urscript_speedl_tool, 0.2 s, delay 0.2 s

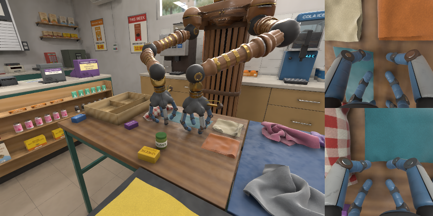R 4 365 787, 11 98 17, 20 15 -97, 62, tips 0 -41 179, 41 0 179, 0 41 178, -40 0 178. L 173 365 682, 12 98 17, 20 14 -97, 60, tips 0 40 179, 40 0 179, 0 -39 179, -40 0 179. Base. Camera 391, -1 36 93, 100 2 0

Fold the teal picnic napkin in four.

speedl(in_tool([0.008, 0.000, -0.063, -0.18, -0.19, 0.00]), a=5) # right
rq_move(159) # right
set_thumb([0.000, -0.007, 0.000]) # right
set_index([0.007, 0.000, 0.000]) # right
set_middle([0.000, 0.007, 0.000]) # right
set_ring([-0.007, 0.000, 0.000]) # right
speedl(in_tool([-0.006, 0.020, -0.061, -0.17, -0.19, 0.00]), a=5) # left
rq_move(164) # left
set_thumb([0.000, 0.002, 0.000]) # left
set_index([0.005, 0.000, 0.000]) # left
set_middle([0.000, 0.001, 0.000]) # left
set_ring([-0.006, 0.000, 0.000]) # left
set_base([0.000, 0.000, 0.00])
